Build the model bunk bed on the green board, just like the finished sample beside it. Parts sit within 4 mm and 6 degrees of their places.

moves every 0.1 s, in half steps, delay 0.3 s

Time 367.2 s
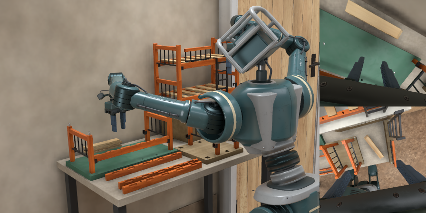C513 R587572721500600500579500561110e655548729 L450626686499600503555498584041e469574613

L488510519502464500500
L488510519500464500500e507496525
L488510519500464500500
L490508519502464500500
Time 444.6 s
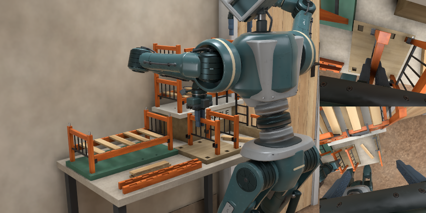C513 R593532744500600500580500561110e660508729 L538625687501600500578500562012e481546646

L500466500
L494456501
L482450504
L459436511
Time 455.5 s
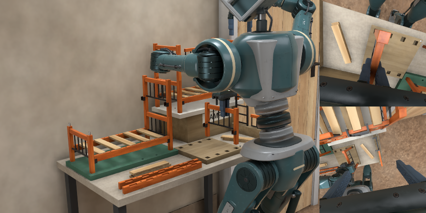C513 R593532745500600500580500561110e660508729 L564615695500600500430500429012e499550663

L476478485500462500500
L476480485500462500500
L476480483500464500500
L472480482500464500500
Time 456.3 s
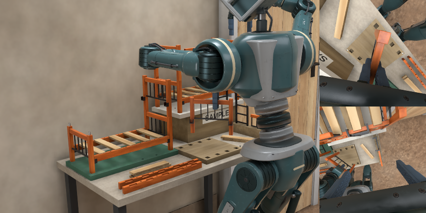C513 R593532745500600500580500561110e660508729 L554606688500600500476500403012e488544654

L445476471500464500500
L438474468500464500500
L431472466500462500500
L423470463500462502500
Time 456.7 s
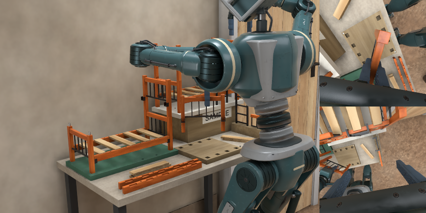C513 R593533745500600500580500561110e660508729 L541600681501600500508500400012e479541643

L414468459498464502500
L409468458498464500500
L408470460500462500500
L406470463500462502500e480492398
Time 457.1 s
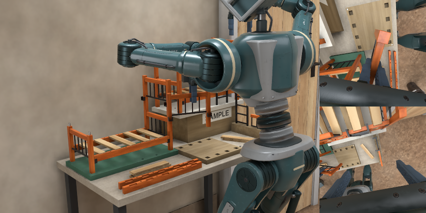C513 R593532745500600500580500561110e660508729 L526594674500600500533500405012e470538625

L407472465498464500500e491490408
L407474469498464500500
L408476471500462502500
L408476472500462502500
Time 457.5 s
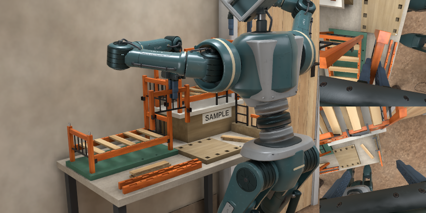C513 R593532744500600500580500561110e660508729 L503586664501600500561500421012e465537602

L407476475500462500500
L408478479498464500500
L410480480498464502500
L410482482500462502500
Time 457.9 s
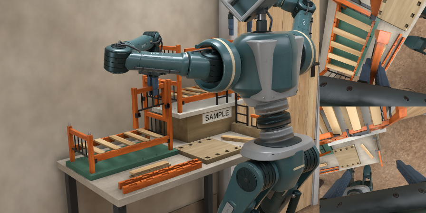C513 R593532744500600500580500561110e660508729 L486582658501600501579500439012e466538587

L413482484500462500500
L415484483500464500500
L419486484500464502500e503492493
L421486486500462502500
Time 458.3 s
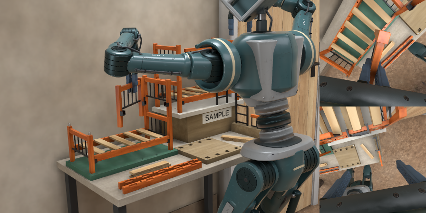C513 R593532744500600500580500561110e660508729 L463577654501600501594499467012e467539581

L424486488500462500500
L426488489498464500500
L428490491498464500500
L432492490500462502500
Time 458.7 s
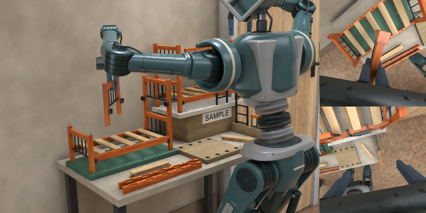C513 R593532744500600500580500561110e660508729 L448575650501600501600499492012e467538580

L437494491500462502500
L439494492500464500500
L439496492500464500500
L441500494500462502500
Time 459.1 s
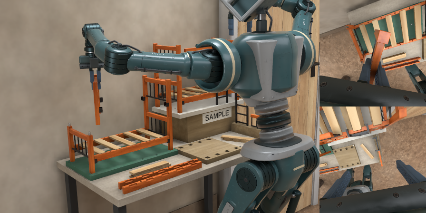C513 R593532744500600500580500561110e660508729 L433573648501600501598499521012e466537584

L445508493500462502500
L452514494500466500500
L466522495500472500500
L479526498498478500500
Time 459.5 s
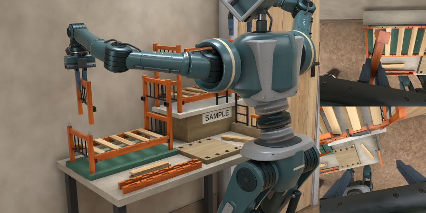C513 R593532744500600500580500561110e660508729 L420573646501600501588499548012e466537590

L489518498498486500500
hold
hold
hold
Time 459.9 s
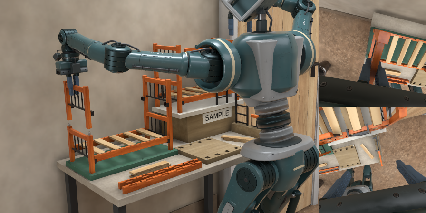C513 R593532745500600500580500561110e660508729 L414578645501600501578499562012e465538593

L502504500
L502510500
L502512500
L500514500
L500520500
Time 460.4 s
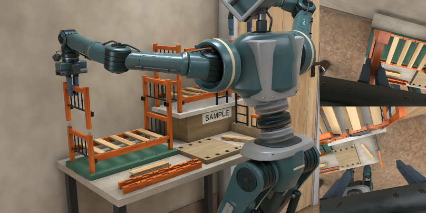C513 R593532744500600500580500561110e660508729 L414579645501600501578499562012e465538592

L500524500502500500500
L500516500
hold
hold
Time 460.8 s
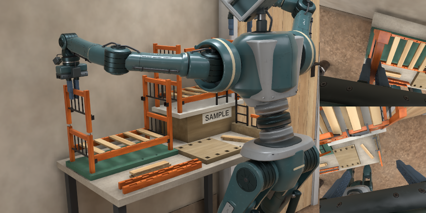C513 R593532745500600500580500561110e660508729 L414583645501600501578499562012e465540592

L500502500500500500523
hold
hold
hold
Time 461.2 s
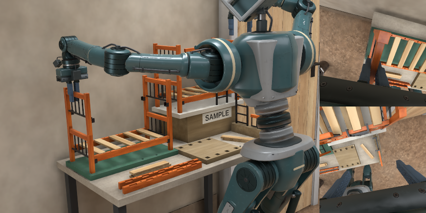C513 R593532744500600500580500561110e660508729 L415584645501600501578499562012e465540592

hold
hold
L500486500
L500460500
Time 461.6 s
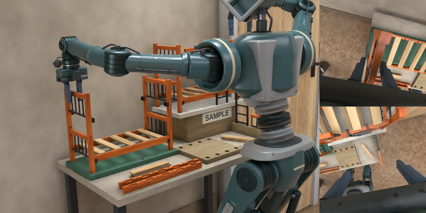C513 R593532744500600500580500561110e660508729 L415584645501600501578499562035e465540591

L502440500500496500500
L508432500500490500500
L529442500498482500494e506472491
L559464500498472502500e506486462
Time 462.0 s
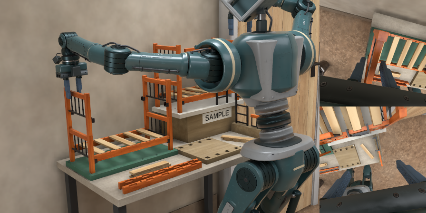C513 R593532744500600500580500561110e660508729 L415575645501600501577498564035e465538593

L580498493500464502500
L583528486500464500500
L578550483500464498500
L575562480500464498500
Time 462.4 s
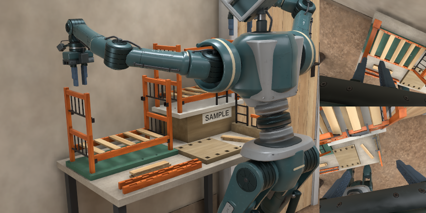C513 R593532745500600500580500561110e660508729 L426569645500600501564499577029e467535585

L575570476500462498500
L572572474502462498500
L572572474502464498500
L572570474500464500500
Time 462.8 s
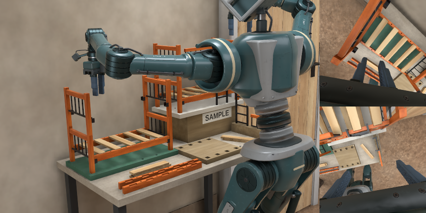C513 R593532745500600500580500561110e660508729 L443581641500600500540500592029e469541573

L572570474500464500500
L572570472500464498500
L574570472500464498500
L572570472502464500500
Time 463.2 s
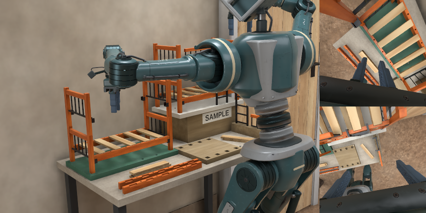C513 R593532745500600500580500561110e660508729 L459597635499600500513500599029e473546562

L570570475502464500500
L568570475500464498500
L567572478500464498500
L565572478500464500500
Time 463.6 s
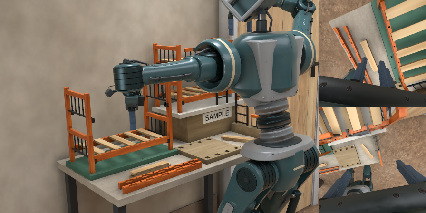C513 R593532744500600500580500561110e660508729 L475613630500600500485499599029e477548555

L561574481502462500500
L554576484502462500500
L542572487500468498500
L529562492500474498500
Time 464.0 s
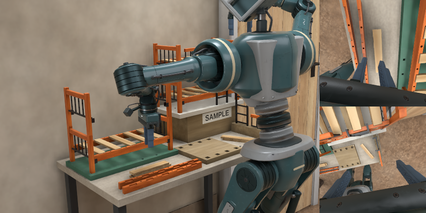C513 R593532744500600500580500561110e660508729 L491631624500600500455500589029e477550555

L516540497500484500500
L506516499500494500500e492500512
hold
hold
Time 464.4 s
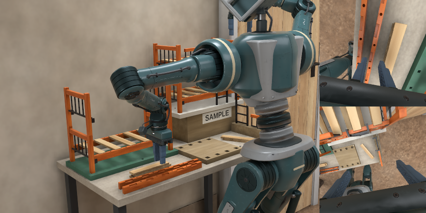C513 R593532744500600500580500561110e660508729 L496643623500600500441500581029e475553560

hold
L500514500
L500530500
L500536500
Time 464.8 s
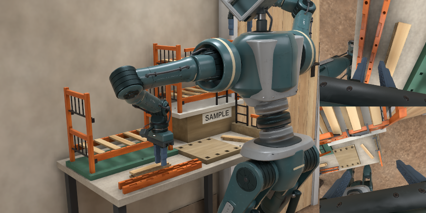C513 R593532744500600500580500561110e660508729 L496643623500600500441500581029e474553561

L500536500
L500534500
L500530500
L500518500
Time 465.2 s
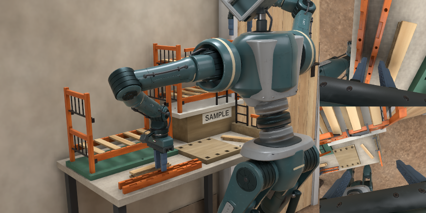C513 R593532744500600500580500561110e660508729 L496651623500600500441500581029e472555565

hold
hold
L500498500500498500472
hold
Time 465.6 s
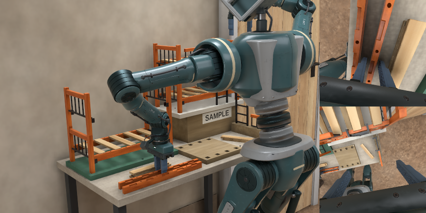C513 R593532744500600500580500561110e660508729 L496654623500600500441500581029e472557567

hold
hold
hold
hold
hold
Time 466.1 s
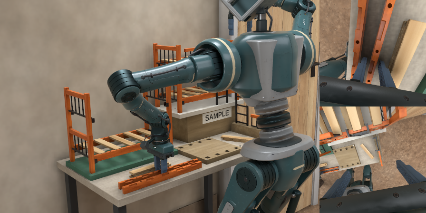C513 R593532744500600500580500561110e660508729 L496654623500600500440500580022e472556567

hold
L500498500
L500480500
L500460500
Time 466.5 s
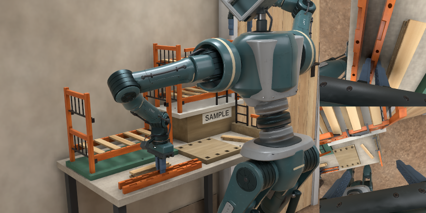C513 R593532744500600500580500561110e660508729 L496654623500600500440500580011e472556567

L497448505
L492438510
L484424520
L480414529
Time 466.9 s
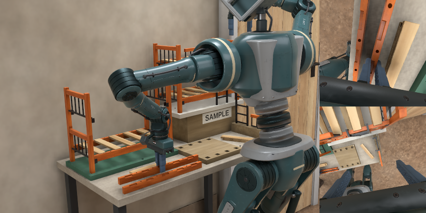C513 R593532744500600500580500561110e660508729 L496645623500600500440500580011e473554563

L478408533
L477406536
L475406536500498502500
L475408536
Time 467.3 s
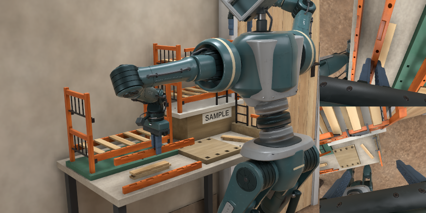C513 R593532744500600500580500561110e660508729 L491625630501600500440500580011e475550560

L477408536
Re500502500 L477408536e484476532
L477406536
L476406534
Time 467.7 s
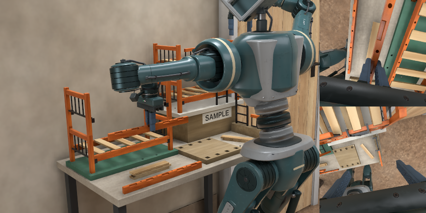C513 R593532744500600500580500561110e660508729 L487607637500600501440499580011e473548563

L478406531
L476408534
L470412541498498500500
L464420551
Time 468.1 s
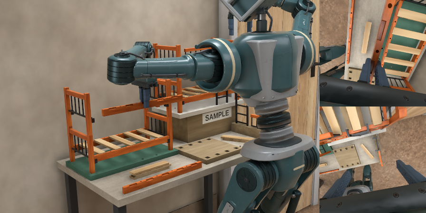C513 R593532744500600500580500561110e660508729 L481583645500600501440500580011e470542571

L456436563
L447454570
L440470574e496474568
L435480577502500502500e500474569
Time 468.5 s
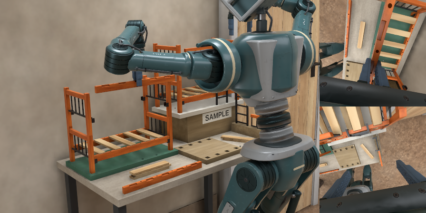C513 R593532744500600500580500561110e660508729 L472567657501600500440501580011e467535584

L431486578502498502500
L430492574
L428500573
L427504569
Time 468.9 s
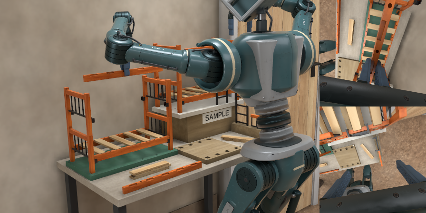C513 R593532744500600500580500561110e660508729 L460563672501600501439500579011e467530601

L440512554502498502500
L457520538
L477516519
hold
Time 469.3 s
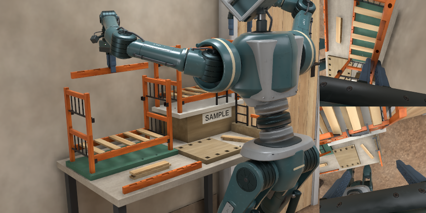C513 R593533745500600500580500561110e660508729 L444564687501600501438500579011e469529618

hold
hold
L496510499497500503500
L495518497493500508500
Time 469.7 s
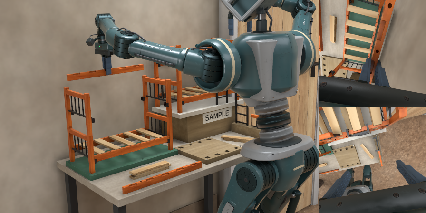C513 R593532744500600500580500561110e660508729 L442565688500600502438499579011e470529621

L497520497491500508500
L497518497493500508500
L500522500494500509500
L502526502492500510500
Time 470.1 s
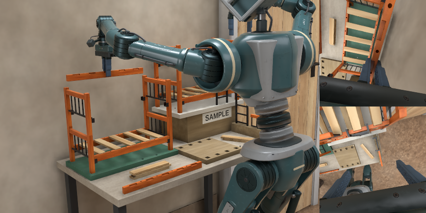C513 R593532744500600500580500561110e660508729 L441569688496600497438500579011e470530621

L503528503492500510500
L503526503494500509500
L502526502
L502528502
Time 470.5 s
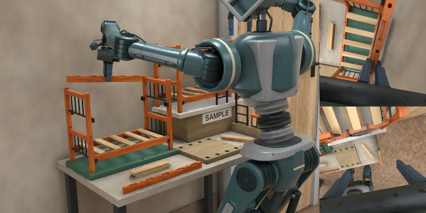C513 R593532745500600500580500561110e660508729 L442574688488599491438500579011e470532623

L500528500
L500530498502500498500
L500542500508500490500
L498556500513500483500
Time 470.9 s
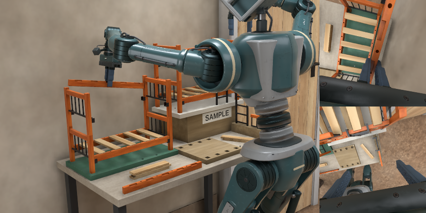C513 R593532744500600500580500561110e660508729 L442581688487599490438500579011e470534622

L500558500513500483500
L500550500511500485500
L502532502508500490500
L500520500
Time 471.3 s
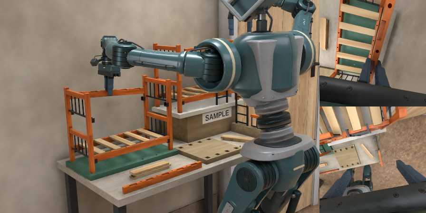C513 R593532744500600500580500561110e660508729 L442592688498600499438500579011e468540619

L500520500
L500524500
L500518500
hold
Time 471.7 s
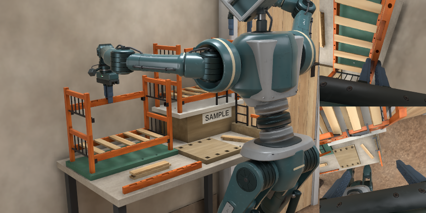C513 R593532744500600500580500561110e660508729 L442598688501600501438500578011e467543618

hold
hold
L500504500500500500515
hold
hold
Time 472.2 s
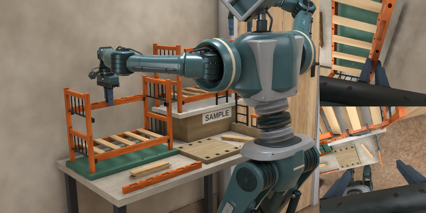C513 R593532744500600500580500561110e660508729 L442599688501600501438499578011e467544618

hold
hold
hold
L500486500
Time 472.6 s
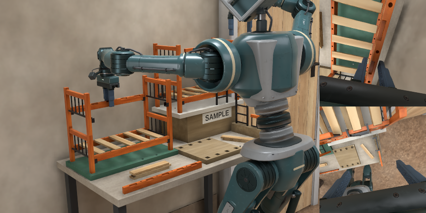C513 R593532744500600500580500561110e660508729 L442599688501600501438499578026e467545618

L500462498
L503442497498502500500
L509434496498508500500
L527436490500516500500
L548444477500526500500e496470464
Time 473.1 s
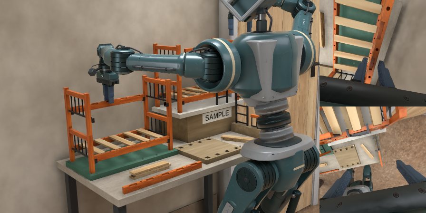C513 R593532744500600500580500561110e660508729 L442590688500600501439500579026e467541617

L563456470500534500500
L568466471500536500500
L564476476498534500500
L565486478498534500500
